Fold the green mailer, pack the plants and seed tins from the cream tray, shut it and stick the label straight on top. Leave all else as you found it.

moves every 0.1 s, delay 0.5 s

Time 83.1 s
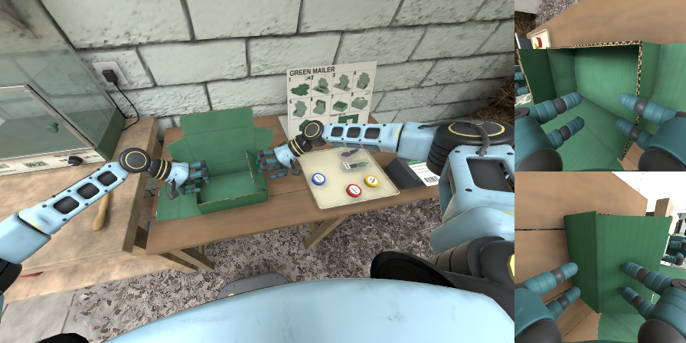C554 R504628342426566483436425486054t519465618i519535617m481535618r481465618e595560305 L456628331568572516430569484041t519529613i519471613m481471613r481528613e386578254 E488554

R494505499505500479500
R494505499505500479500
R495505499504500480500i500501501e471482511
R495506499504500480500
R496506499504500481500e470489509
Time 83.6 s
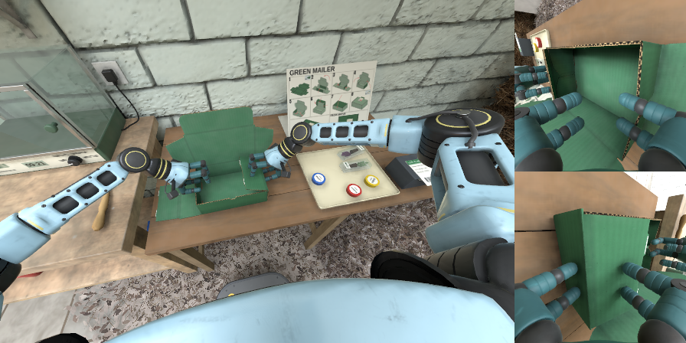C554 R499630341440579486423439483054t519465618i519535617m481535618r481465618e588552310 L456627331567572516430569485041t519529613i519471613m481471613r481529613e385577254 E488554

R496507500505500481500e471493508 Lt500505501r500509503
R497507500505500482500e474494506
R497507500504500483500e474500506
R497508500504500483500e475502505
R497510499504500481500i500500499
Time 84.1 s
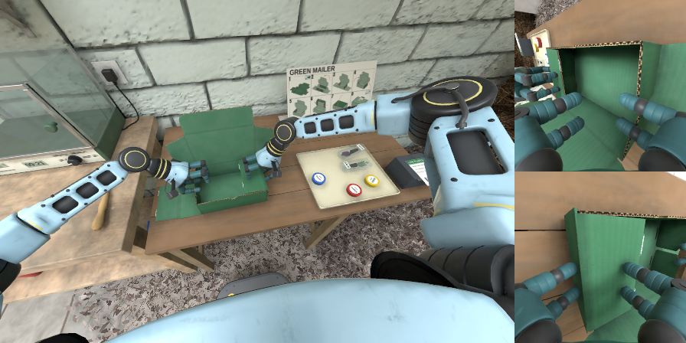C554 R499632341461592491411460480055t519465618i519536618m481535617r481465618e577544314 L456627331568572516430569485042t519529613i519471613m481471613r481529613e385577254 E488554

R498511500505500480500
R498509500504500484500
hold
Rt500501500i500501500m500501501
hold
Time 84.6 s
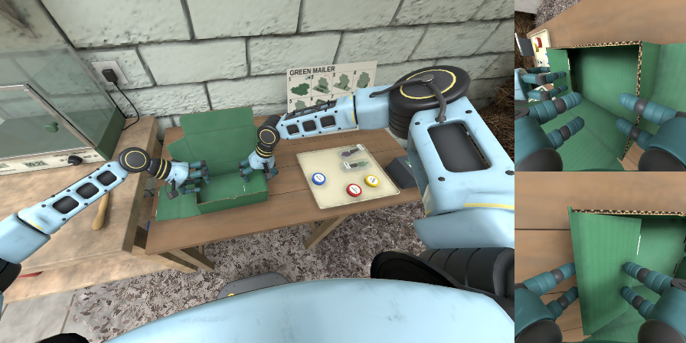C554 R499635341484599496404483478055t519465618i519536618m481535618r481465618e567543316 L456627331568572516430569485041t519529613i519471613m481471613r481529613e385577254 E488554

hold
R500505500
R501508500t500502500i500498500m500498500r500503500
R502513500t500506499i500492498m500491498r500509498
R503515501t500511497i500485495m500484495r500516495
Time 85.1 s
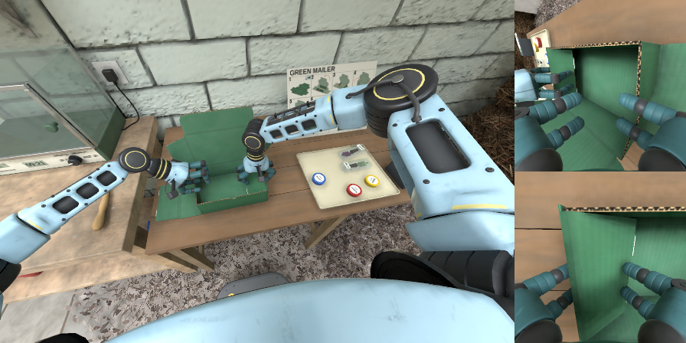C554 R499637341500600500403500478054t519464618i519535617m481535618r481464618e560543317 L456627331568572516430569485041t519529613i519471613m481471613r481529613e386577254 E488554

R503516501t500516494i500478491m500477491r500524491
R503516501t500517493i500478490m500478490r500526489
R502514500t500514493i500485491r500523488
R502512500t500512487i500489488m500489487r500518483 Lt500506502
R503509500t500514490i500488492m500489491r500517488e505509500
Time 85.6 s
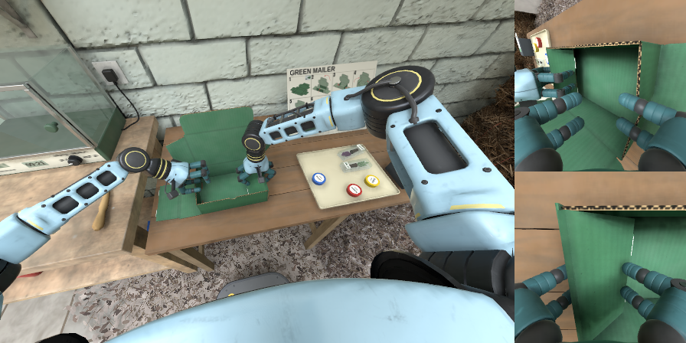C554 R499639341500600500403500478050t519466618i519532617m481532618r481466618e560544317 L456627331568572516430570485041t519529613i519471613m481471613r481529613e386577254 E488554

R503506500500500500500t500507497i500495498m500495497r500508496e505508500 Lr500508502
R505502501t500499503i500500503m500500503r500499503e506506500
R506501501t500495504i500502503m500502504r500496504e505504500
R507502502t500495503 Lr500507502
R508501502t500501500i500500501m500499500r500501501
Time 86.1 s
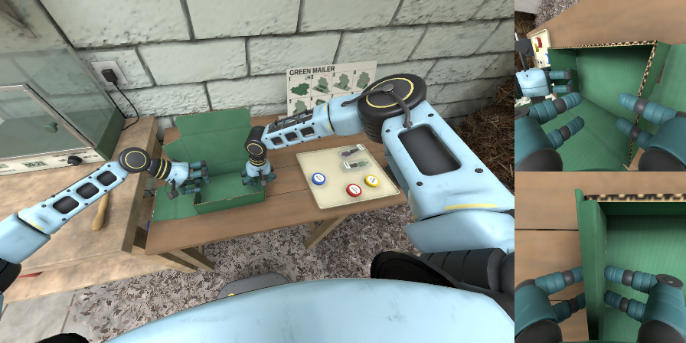C554 R501645341500600500402500478006t519487606i519509604m481509605r481489605e560548317 L456627331568572516430569484041t519528613i519471613m481471613r481530614e386577254 E488554

Rt500508495i500492495m500491494r500509495
Rt500512492i500485490m500485488r500515489 Lr500507502
Rt500511492i500483487m500483486r500515488
Rt500507495i500485488r500512490 Lr500507502
R505500501
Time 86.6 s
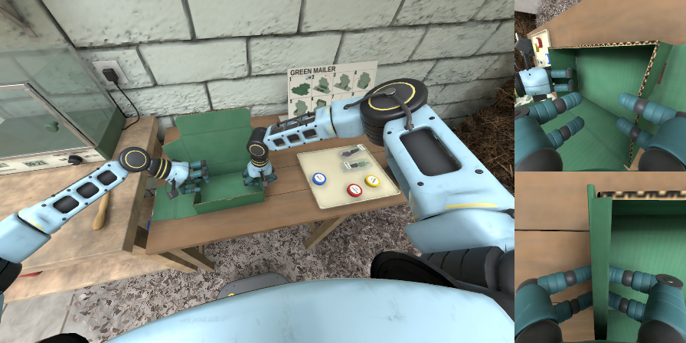C554 R503644341500600500402500478012t519485609i519512608m481512609r481486608e563548317 L456627331568572516430570484041t519528613i519471613m481471613r481529613e386577254 E488554

hold
hold
Lt500507503
hold
hold
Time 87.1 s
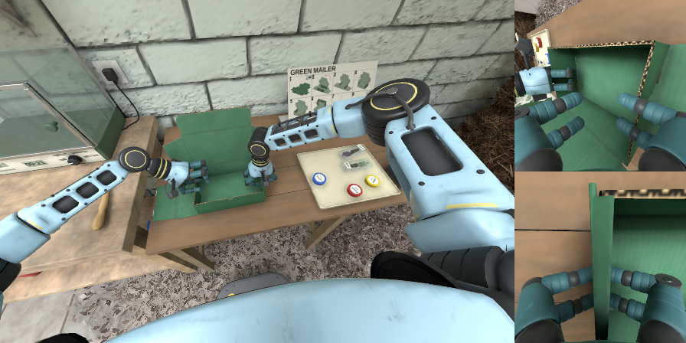C554 R503645341500600500402500478003t519491606i519510607m481510608r481491606e564548317 L456627331568572516430570484041t519528613i519471613m481471613r481529613e386577254 E488554

R503503501t500504498i500489492m500488491r500508494
R502506501t500502499i500491494m500491493r500506496
R501508500t500501500i500493496m500493495r500504498 Lr500507502
R500511500t500501500i500494497m500494496r500503498
R499513500t500500501i500496498m500495497r500502499
R498515500t500501500i500497499m500496498
R499516500t500501500i500498500m500498500r500502500
R499513500
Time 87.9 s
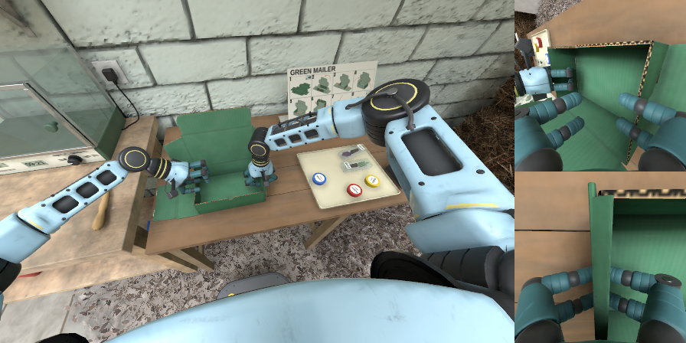C554 R503645342500600500402500478004t519490606i519510607m481510608r481490606e563549317 L456627331568572516430570485041t519529613i519471613m481471613r481529613e386577254 E488554

R499512499i500499500
R499512499t500501500r500502500
Lr500506501
hold
Rm500499500 Lt500506502
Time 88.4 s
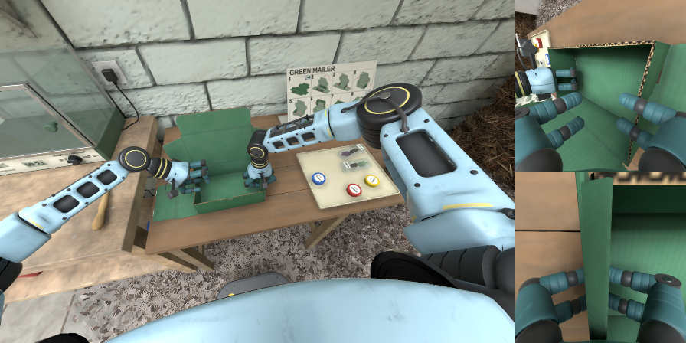C554 R502648342500600500402500478005t519488607i519509606m481509606r481488606e561551317 L456627331568572516430570485041t519529613i519471613m481471613r481529613e386577254 E488554

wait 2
R500507499t500504498i500495498m500495497r500506497 L499487496t499521513i500489513m500488512r500520513
R500504499t500508494i500490493m500489492r500512492 L496470491t499521514i500489512r500522514
Rt500510492i500487490m500487489r500515489 L491462475t499519513i500489511r500521513
R501503499 L485464460m500495504r500510506
R505503500t500509493 L481468448t501495500r500496501
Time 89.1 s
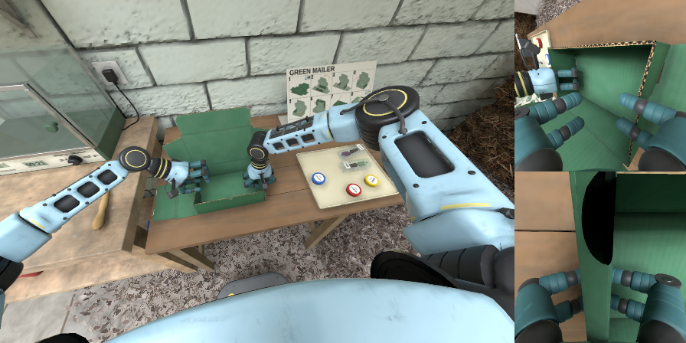C554 R502648342499600500402499478006t519488608i519510606m481509607r481488607e561552318 L456627331568572516430570485041t519529613i519471613m481471613r481529613e386578255 E488554

R510503501 L479473443t501492498m500499501r500491499
R516504503 L478481442t501492498r500490498
R520504503m500487489 L478491444
R522504504 L476507448
R521504504 L474523453
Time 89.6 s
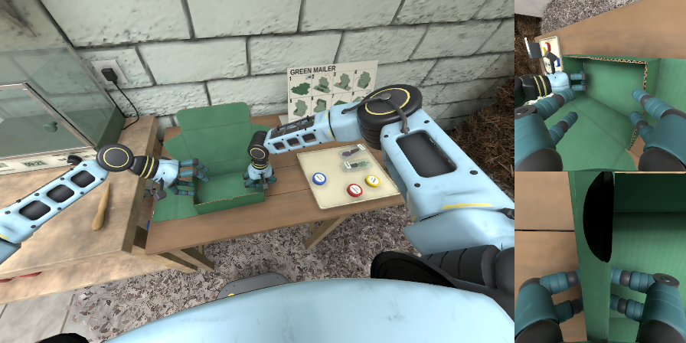C554 R503648341499600500402499478003t519489607i519508606m481508607r481489607e562551317 L452615321569571516431571484074t518549628i519459625m481459625r481551628e379571244 E488554

R516504503499500503500e519508496 L474537461
R511504501498500506500 L477546470
R507504501497500509500 L484554482
R505504500497500511500 L492557492
R505504500497500511500 L498544498
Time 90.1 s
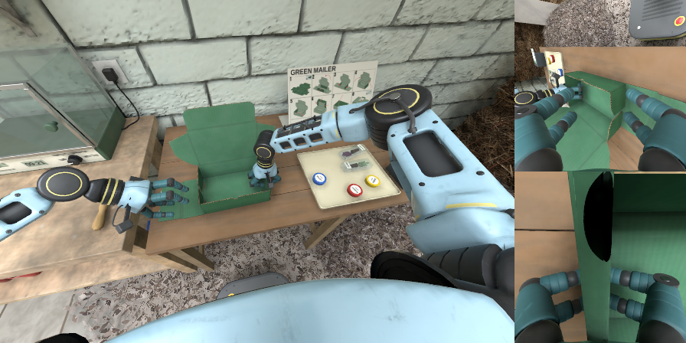C554 R509648343499600500402499478003t519489607i519508606m481508607r481489607e567551317 L441615298569570517431571485066t519541626i519459626m481459626r481541626e374558223 E488554

R504504500497501511500 L500526500
R504504500498501508500
hold
hold
hold
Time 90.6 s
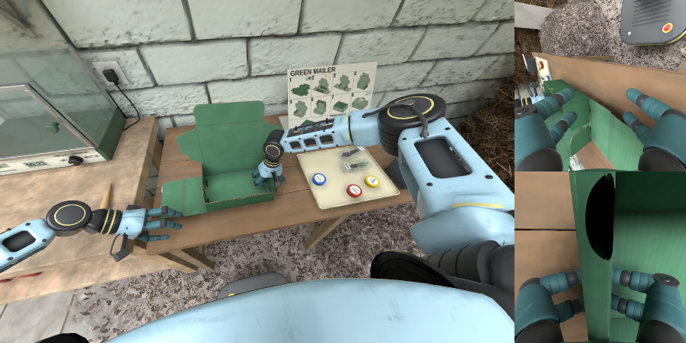C554 R510649343487599497403487478003t519489607i519508606m481508607r481489607e575554315 L436635293570570516432571485066t519541626i519459626m481459626r481541626e374561220 E488554

hold
hold
hold
L503499501
hold
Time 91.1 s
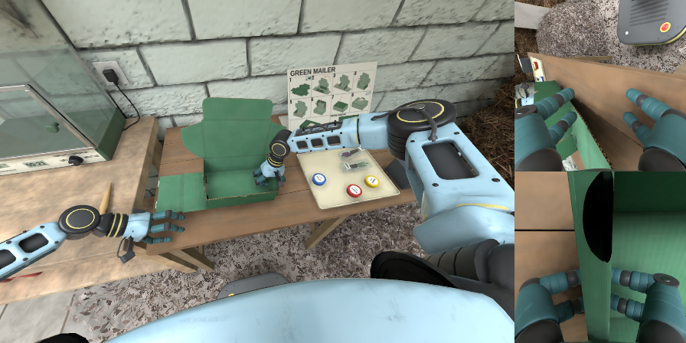C554 R510649343482598496404482478003t519489607i519508606m481508607r481489607e578556314 L436636293569571516431571485066t519541626i519459626m481459626r481541626e374562221 E488554

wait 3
L495495516500499500500
L489492532500498500500
L485492550
L485495560t500497494i500503494m500503494r500497494e507524539
L485497564t500495500i500507500m500507500r500493500
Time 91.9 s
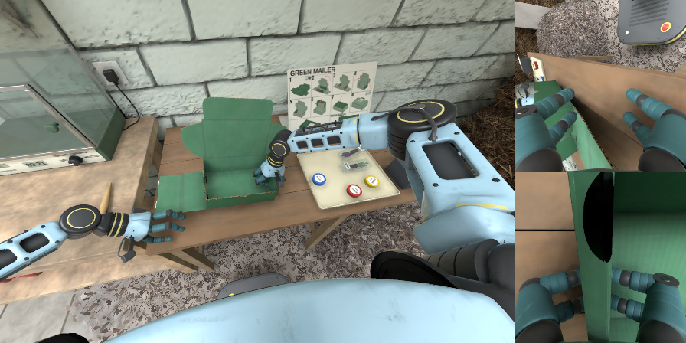C554 R510649343482598496404482478003t519489607i519508606m481508607r481489607e578556314 L436636293569571516431571485066t519541626i519459626m481459626r481541626e374562221 E488554

L486498563t500498497i500503495m500503495r500498495
R503505500500500497500 L490498546t500497499i500506499m500506499r500494499
R503506499501500494500 L495499527t500492497i500512497m500512497r500488497
R503508499502500491500 Lt500499500i500501500m500501500r500499500
R503509499502500489500 L501498504t500497499i500505498m500505498r500495498
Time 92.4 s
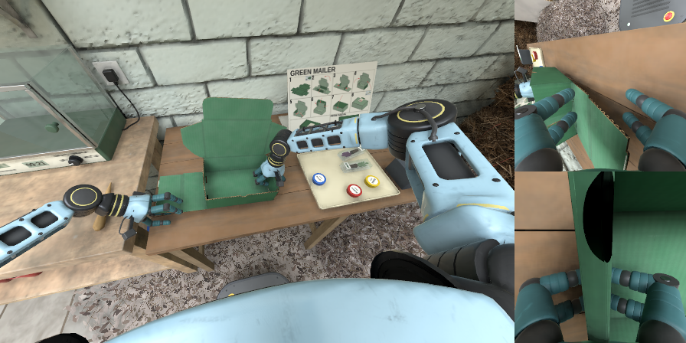C554 R510648343482598496404482478003t519489607i519508606m481508607r481489607e579555314 L430634314569570516432571483059t519538624i519462623m481462623r481537624e377569232 E488554

R503510499502500489500 L506488503t500505498i500492498m500492498r500508498
R503510499502500489500e478500505 L512477503r500507498
R503510500e482501504 L520467505i500493499m500493499r500508498
L527463507r500505499
R503510500500500497500 L533463508r500503499
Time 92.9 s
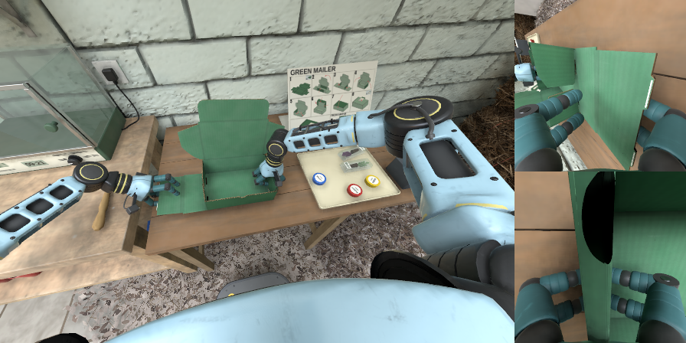C554 R510648343491600499403491478003t519489607i519508606m481508607r481489607e575554315 L428633323569570517432571483049t519534622i519469621m481469621r481532622e380573241 E488554

L537465510r500501500
L541470511r500500499
L543474511r500499500
L543480511
L539485510e508499520
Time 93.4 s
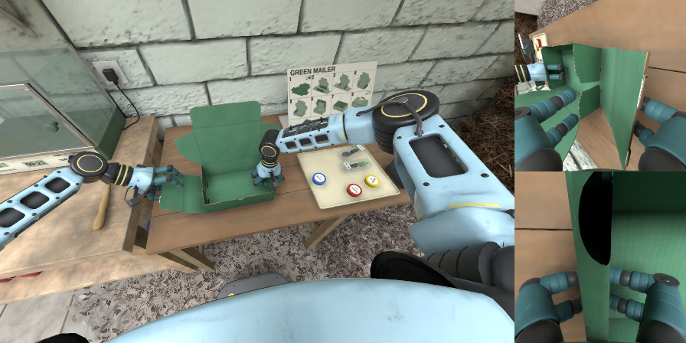C554 R510649344498600500403499477003t519489607i519508606m481508607r481489607e570553317 L435622325569571517431571483060t519539620i519462620m481462620r481539620e379570243 E488554

L528491507
Lt500499500
hold
Lt500498500
L502500501
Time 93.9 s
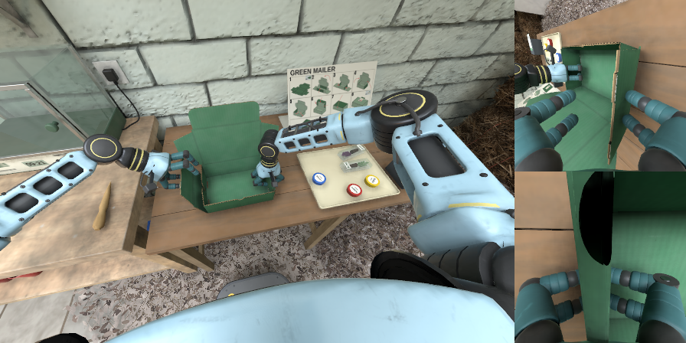C554 R510649344499600500403499477003t519489607i519508606m481508607r481489607e570553317 L452612329569571517431571483061t519539620i519462620m481462620r481539620e382570251 E488554

hold
hold
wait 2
L501501502
Lt499499500
hold
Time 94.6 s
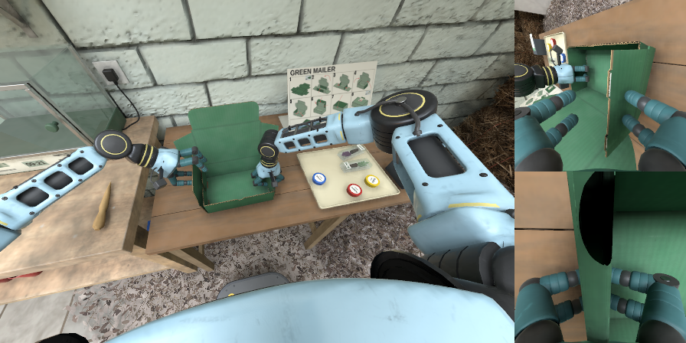C554 R510649344499600500403499477003t519489607i519508606m481508607r481489607e570553317 L455611330569570517432571484060t519538620i519462620m481462620r481538620e383570253 E488554

L502500501
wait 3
L508500502
L514500504500500501500t501500500
L519501505
L521501506499500502500
L521503506499499502500
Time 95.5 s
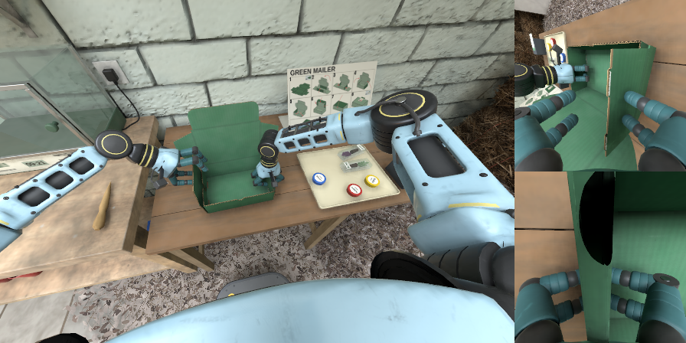C554 R510649344499600500403500477003t519489607i519508606m481508607r481489607e570553317 L455611330569570517432571483059t518538620i519462620m481462620r481538620e383570253 E488554

L521505506499499502500
L520508505499500503500
L520511505499500503500
L519513505499500504500
L517515504500500504500
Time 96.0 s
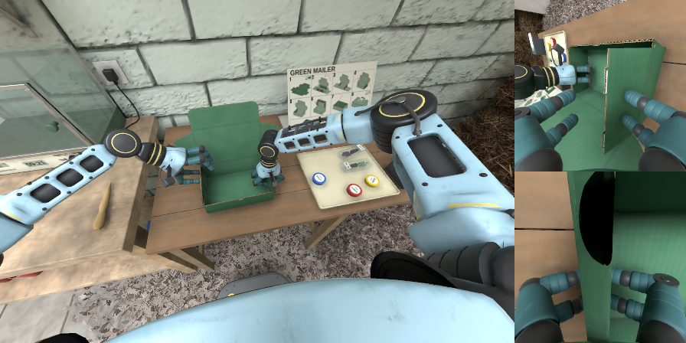C554 R510649344499600500403500477003t519489607i519508606m481508607r481489607e570553317 L461611332568572516430570483060t519538620i519462620m481462620r481538620e385571257 E488554

L515517504499500504500
L512516503499500504500
L501505500500499501500t500499500
L488491497501500498500
L475484494501500496500
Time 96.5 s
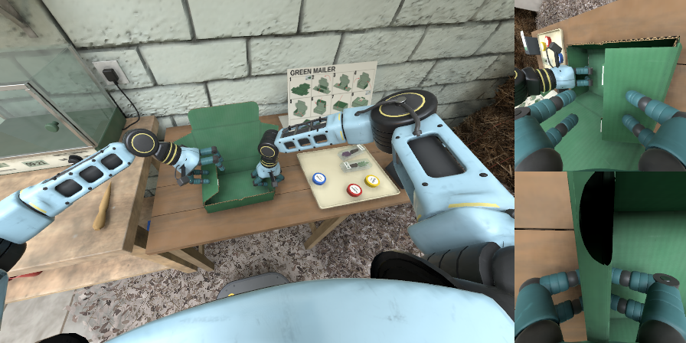C554 R510649344499600500403500477003t519489607i519508606m481508607r481489607e570553317 L468616334564575515427566482060t519538620i519462620m481462620r481538620e389572263 E488554

L466484492501500495500
L462490491501500495500
L460495491501500496500e482492472
L460501490501500496500t500501501
L458503491t499500500i500501500m500501500r500499500
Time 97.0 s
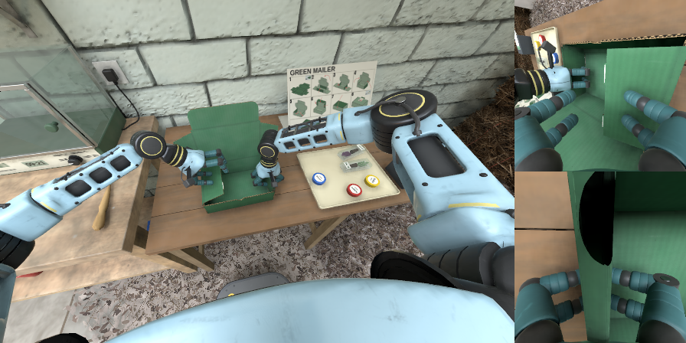C554 R510649344499600500403500477003t519489607i519508606m481508607r481489607e569553317 L465615333564575516427566482058t519537620i519462620m481462620r481538620e388573262 E488554

L453504489500500499500t500497499i500506499m500506499r500495499
L447503487499500503500t500495499i500508499m500508499r500492499
L445502486498500508500t500495499i500508499m500508499r500492499
L446502487496500513500t500495498i500507498m500507498r500493498
L451502489495500519500t500503500i500496500m500496500r500504500
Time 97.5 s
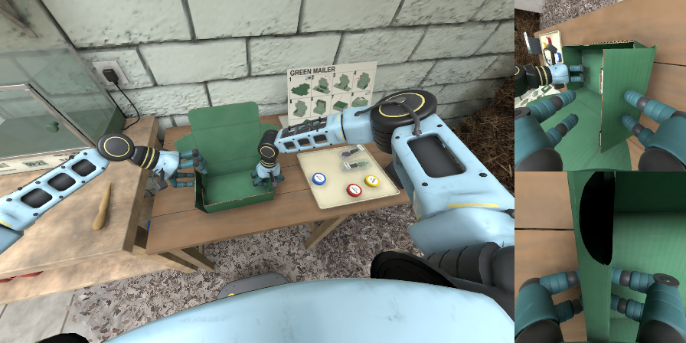C554 R510649344499600500403500477003t519489607i519508606m481508607r481489607e569553317 L450614329568571517431570483059t519538620i519462620m481462620r481538620e382570251 E488554

L457502491494500523500t500503499i500495499m500495499r500505499
L471502494495500519500
hold
hold
L499500500
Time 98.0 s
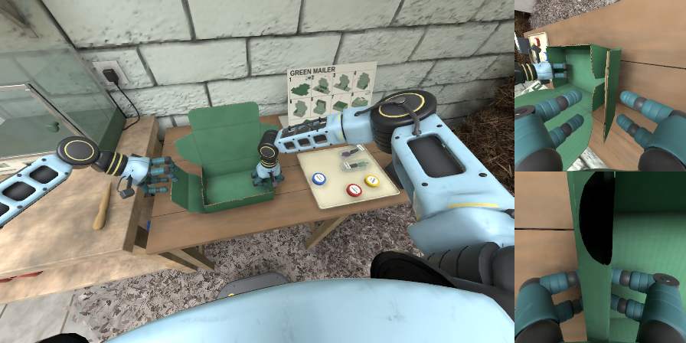C554 R510649344499600500403500477003t519489607i519508606m481508607r481489607e570553317 L427615323557581515422559481048t518533618i519469618m481469618r481531618e378566242 E488554

hold
hold
L502514501499500503500
L503527502498501505500
L509532503e504507509
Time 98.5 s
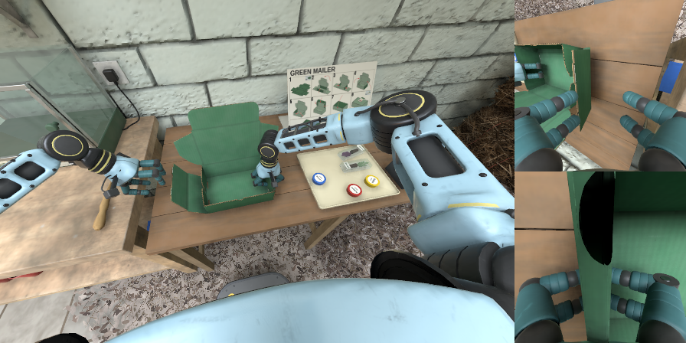C554 R510649344499600500403500477003t519489607i519508606m481508607r481489607e570553317 L421616322546588512415548479054t518535618i519465618m481465618r481535618e377564242 E488554

L516526505500500501500
L524515506501500498500
L529505507502500494500
L533500508502500491500
L534499509503500488500
L534501509503500487500
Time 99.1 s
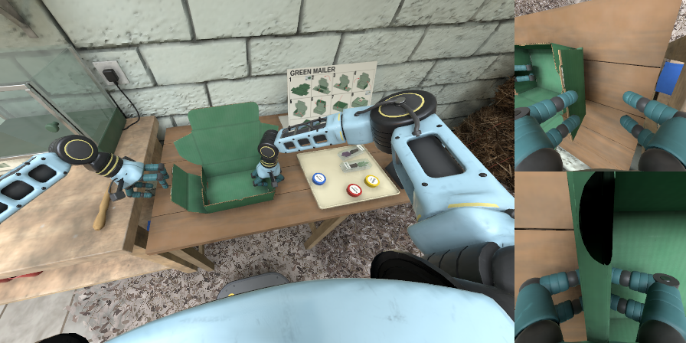C554 R510649344499600500403500477003t519489607i519508606m481508607r481489607e570553317 L422623322543590510413544479054t518535618i519465618m481465618r481535618e378566245 E488554

L534503509504500485500
L534505509504500484500
L534507508504499483500
L533508508505499483500i500499500
L532508508504499484500
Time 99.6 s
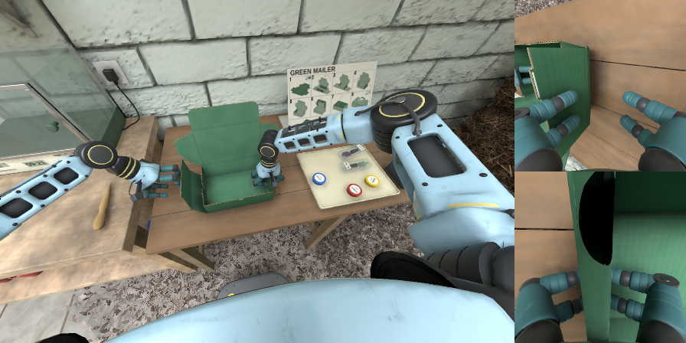C554 R510649344499600500403500477003t519489607i519508606m481508607r481489607e570553317 L435625326553584513419555480054t518535618i519465618m481465618r481535618e380570248 E488554

L530507508503500488500
L527506507502500494500i500499501
L520506505500500504500e506500512
L514506503497500512500e504492515
L509505502496500517500
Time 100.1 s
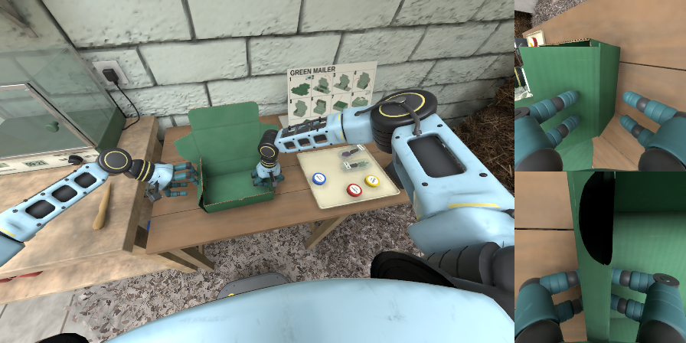C554 R510649344499600500403500477003t519489607i519508606m481508607r481489607e570553317 L447627329569570517432571483054t518535618i519465617m481465618r481535618e383576249 E488554

L506505502495500520500
L506505502495500521500
L505505502495500521500i500499500
L505505502495500521500
L504505502495500520500
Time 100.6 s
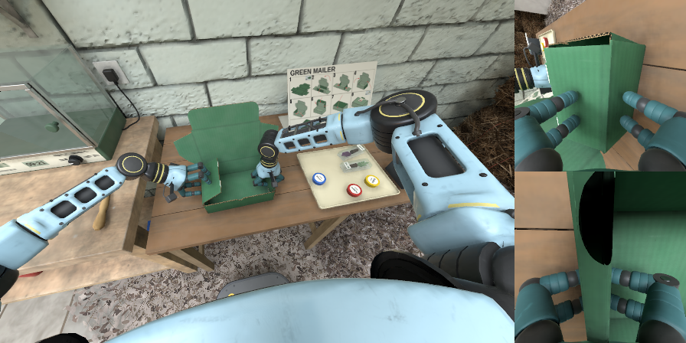C554 R510649344499600500403500477003t519489607i519508606m481508607r481489607e569553317 L456630331568572516431570483054t518535618i519465618m481465618r481535618e386577254 E488554

L504505502495500520500
L503506502496499519500m500499501
L503506501496499519500i500501500
L502506501496500518500
L502506501496500517500m500499501
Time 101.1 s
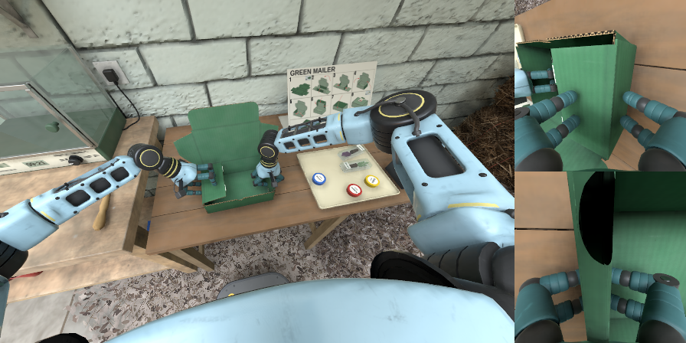C554 R510649344499600500403500477003t519489607i519508606m481508607r481489607e569553317 L457632331549587511416550480055t518535618i519464618m481465617r481535618e390574262 E488554

L502507501496500517500
L502509501495500519500
L502511501495500520500e525494524
L502508501496500516500
hold
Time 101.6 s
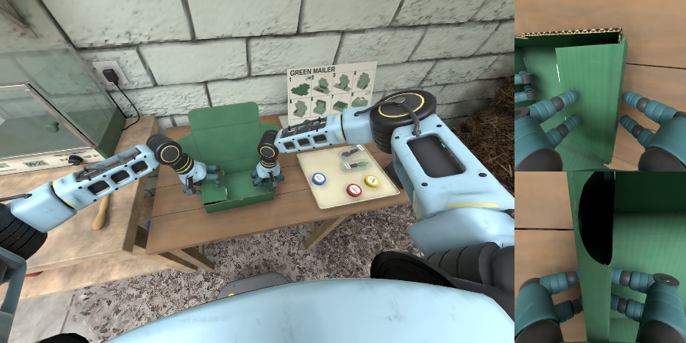C554 R510649344499600500403500477003t519489607i519508606m481508607r481489607e569553317 L457634331523597506406524477054t518535618i519465618m481465618r481535618e395571270 E488554

Li500499500
hold
hold
L499505500m500501500
L498508500i500501500r500499500
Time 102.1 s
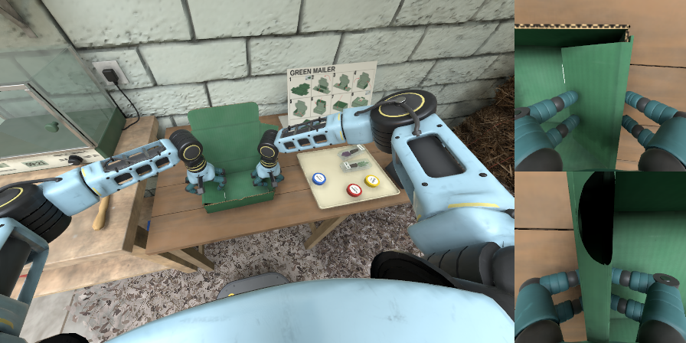C554 R510649344499600500403500477003t519489607i519508606m481508607r481489606e569553317 L457637331503600501403503476054t518535618i519465618m481464618r481535618e403569278 E488554

L497513500t500497499i500505499m500505499r500495499
L498515500t500495499i500507499m500507499r500493499
L497516499i500506499m500506499r500494499
L497515499t500497498i500505498m500505498r500495498
L496513499t500498498
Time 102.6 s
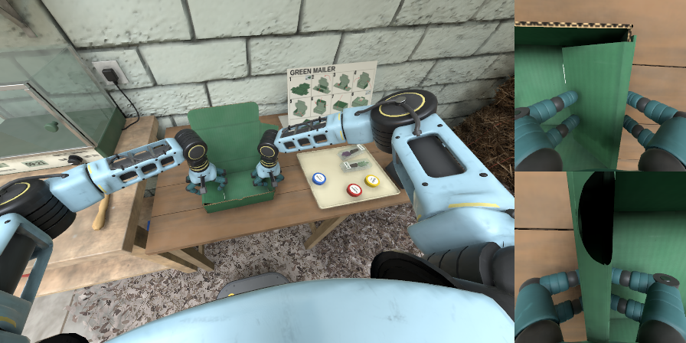C554 R510649344499600500403500477003t519489607i519508606m481508607r481489606e569553317 L457637331501600500403501476054t518535618i519465618m481464618r481535618e403569278 E488554

L496511499i500503498m500503498r500498498
L495508499t500498499i500503498m500503498r500498498
L495505499t500498499r500498498
L494503499t500498498i500502498r500498498
L494501499t500498498i500502498m500502498
